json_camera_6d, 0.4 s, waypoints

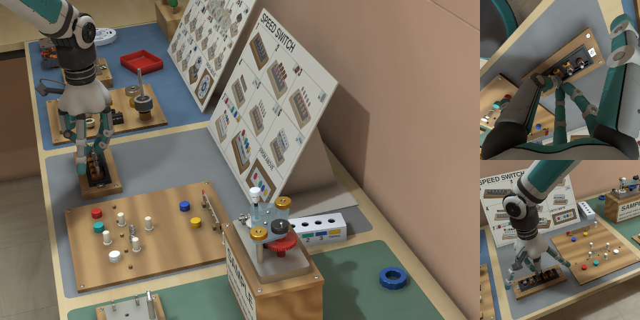R -304 -29 1632, 6 86 50, 96 -18 21, 8, tips 0 -12 147, 102 -33 138, 8 10 147, -7 10 147, -103 -33 138. Camera 1642, -6 -86 -50
{"arm": {"position": [-0.304, -0.029, 1.632], "rotation": [-0.273, -0.467, 0.841, 0.960, -0.185, 0.209], "gripper": 0.008, "thumb": [0.000, -0.012, 0.147], "index": [0.102, -0.033, 0.138], "middle": [0.008, 0.010, 0.147], "ring": [-0.007, 0.010, 0.147], "little": [-0.103, -0.033, 0.138]}}

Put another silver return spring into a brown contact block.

{"arm": {"position": [-0.306, -0.028, 1.635], "rotation": [-0.271, -0.469, 0.841, 0.961, -0.185, 0.207], "gripper": 0.000, "thumb": [0.000, -0.008, 0.145], "index": [0.103, -0.033, 0.138], "middle": [0.006, 0.006, 0.146], "ring": [-0.005, 0.006, 0.145], "little": [-0.106, -0.034, 0.135]}}
